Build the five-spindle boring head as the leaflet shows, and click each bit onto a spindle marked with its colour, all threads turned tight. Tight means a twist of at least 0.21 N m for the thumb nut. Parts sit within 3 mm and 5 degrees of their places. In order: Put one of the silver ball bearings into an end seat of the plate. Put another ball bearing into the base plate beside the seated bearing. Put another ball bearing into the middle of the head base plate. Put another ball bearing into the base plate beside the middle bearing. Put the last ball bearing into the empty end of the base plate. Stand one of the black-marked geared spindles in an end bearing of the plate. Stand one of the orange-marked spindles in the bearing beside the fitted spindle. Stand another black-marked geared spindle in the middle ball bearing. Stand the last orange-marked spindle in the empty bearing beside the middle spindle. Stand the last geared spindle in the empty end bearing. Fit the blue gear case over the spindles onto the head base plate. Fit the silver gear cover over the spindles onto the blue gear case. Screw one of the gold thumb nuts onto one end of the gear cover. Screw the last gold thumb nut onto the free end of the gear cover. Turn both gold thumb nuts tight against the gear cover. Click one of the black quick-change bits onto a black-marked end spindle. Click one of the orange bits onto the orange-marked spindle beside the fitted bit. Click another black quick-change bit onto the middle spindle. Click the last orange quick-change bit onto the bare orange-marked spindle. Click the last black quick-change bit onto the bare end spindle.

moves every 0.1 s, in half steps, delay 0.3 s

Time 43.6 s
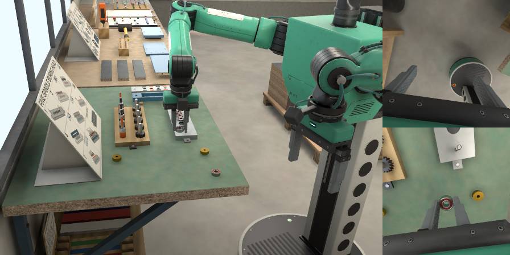C527 R495645540499600500598501519027e495569631 L565606414501600500458500591110e658540412

R504500601e539510594
R503514596501500499500e540518587
R504534577e532522563
R503550551e519526539
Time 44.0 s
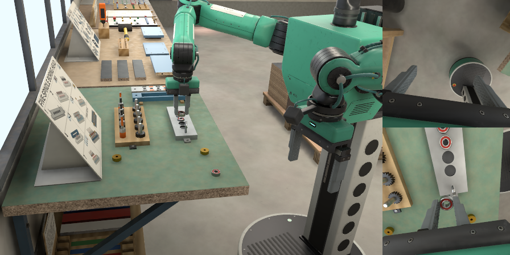C527 R496641562499600500598501519027e502568654 L565606414501600500458500591110e658540412

R501548526e506522516
R501538507e497512497
R501520501
hold
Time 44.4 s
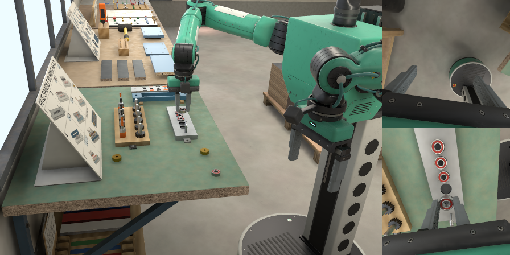C527 R496650580500600500598500519027e509574669 L565606414501600500458500591110e658539412

hold
hold
hold
hold
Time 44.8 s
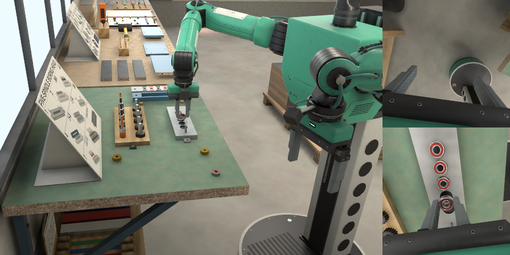C527 R496654580500600500598500519027e509575669 L565606414501600500458500591110e658540412

R501498499
hold
R501498499
hold
hold
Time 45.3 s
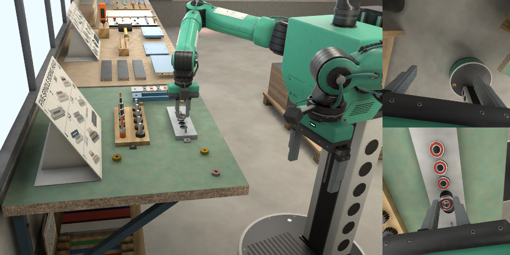C527 R496654580500600500598500519027e509575669 L565606414501600500458500591110e658540412

hold
R501512501
R503526503
R503528503
R501522501
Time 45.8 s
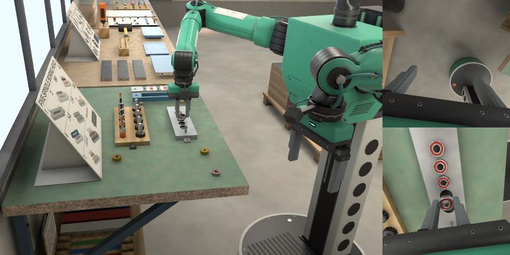C527 R496654579500600500598500519027e509575668 L565606414501600500458500591110e658540412

R500518500
R501514501
R503508500
hold
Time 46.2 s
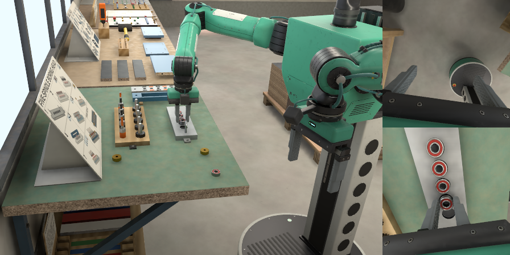C527 R496659580500600500598500519027e508577667 L565606414501600500458500591110e658540412

hold
R503504500499500499515
hold
R501504501500500500500
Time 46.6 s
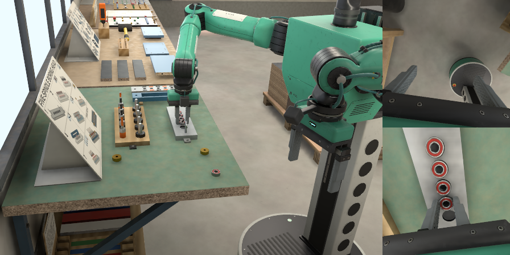C527 R496661580500600500598500519026e508578667 L565606414501600500458500591110e658540412

hold
R500496500
R500478500
R503452492
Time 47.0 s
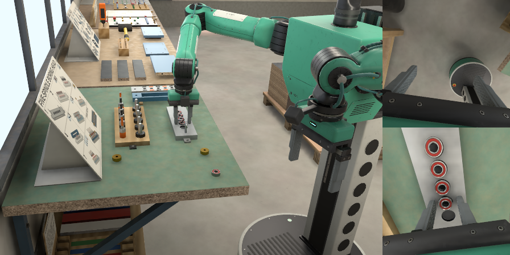C527 R496661580500600500598500519041e508578667 L565606414501600500458500591110e658540412

R511428477
R521426454e481464461
R529442431e468464434
R533464414e461472414
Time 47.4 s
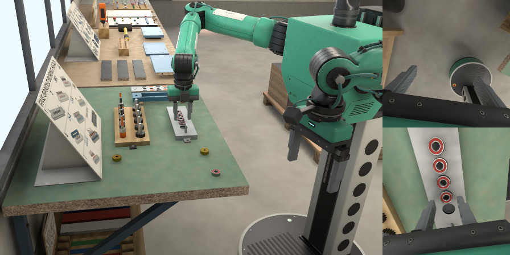C527 R497652577500600500598500519041e508575667 L565606414501600500458500591110e658540412

R536482406e460482401
R538494404e463490396
R538504404e469494393
R536508406
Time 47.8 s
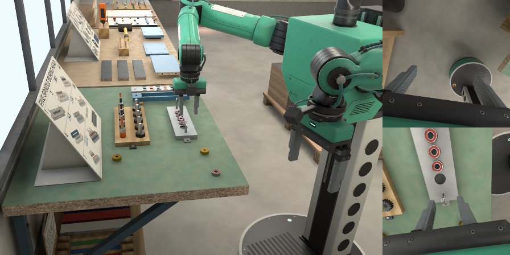C527 R503643562500600500598500519041e502569655 L565606414501600500458500591110e658540412

R538510407
R538512407
R536512406
R536514406
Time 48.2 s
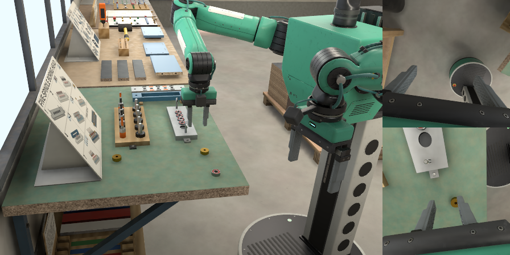C527 R510644540500600501598500519041e495567632 L565606414501600500458500591110e658540412

R538518407e506512393
R536522411e511512399
R531530418
R523534439
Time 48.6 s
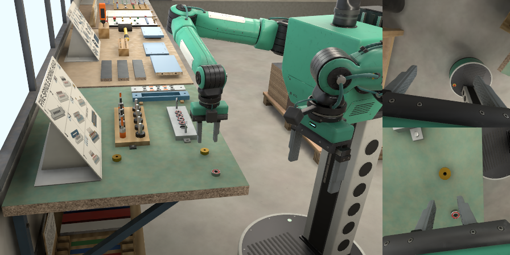C527 R519648516500600501598500519041e494570602 L565606413501600500458500591110e658540412

R513534470
R506524492
R501510501
hold
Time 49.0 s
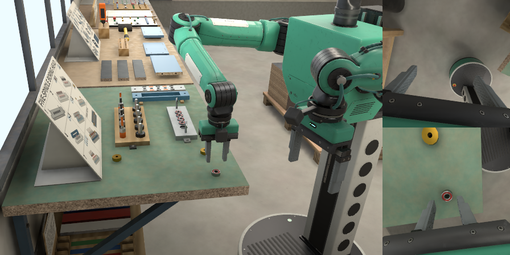C527 R524655502500600501598500519041e496574588 L565606413501600500458500591110e658539412

hold
hold
hold
hold
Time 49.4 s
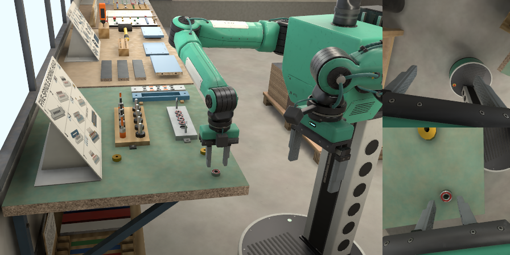C527 R525657502500600500598500519041e496576586 L565606414501600500458500591110e658539412

R501498504
hold
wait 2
R500514503
R501530504
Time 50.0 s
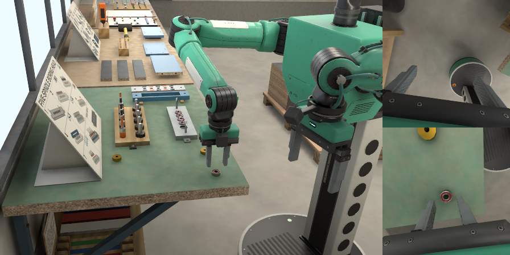C527 R525657502500600500598500519041e496576586 L565606414501600500458500591110e658539412

R501534504
R501526501
R501514501
hold
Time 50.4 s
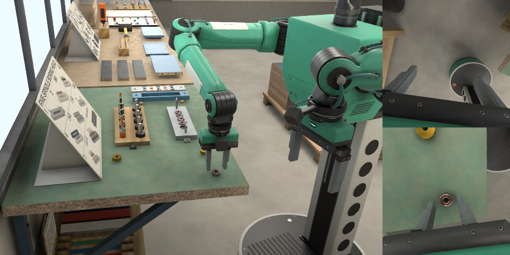C527 R524661502500600500598500519041e496578586 L565606414501600500458500591110e658539412

hold
R503498503500500500460
hold
hold
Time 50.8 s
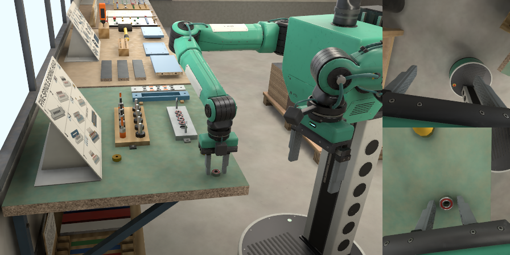C527 R524664502500600500598500519041e496580586 L565606414501600500458500591110e658539412

R500498503
R500494503
R498480507
R496464514
R486452542
